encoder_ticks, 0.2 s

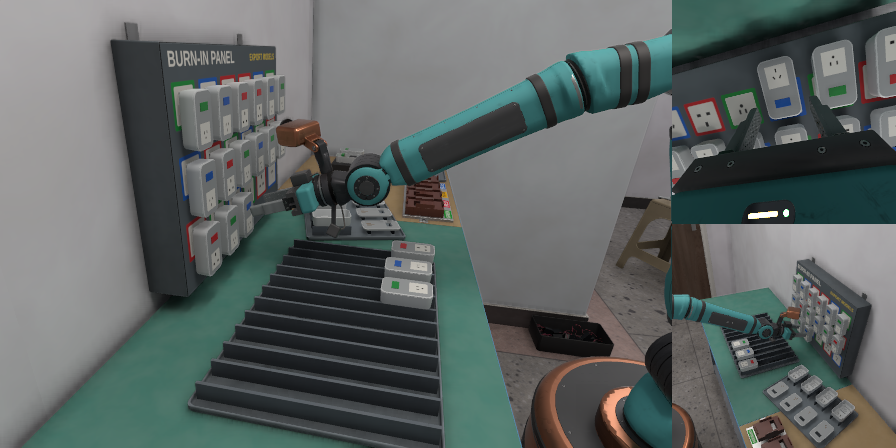R joints 26 13 108 -5 -12 5, 859 -382 138, 86 -40 -32, 42 91 1, 68. Camera 927 427 437, -24 -89 -39, -97 25 4
2342,2191,3273,1992,1915,2103,68

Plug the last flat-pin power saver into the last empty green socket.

2328,2150,3277,2006,2080,2112,68
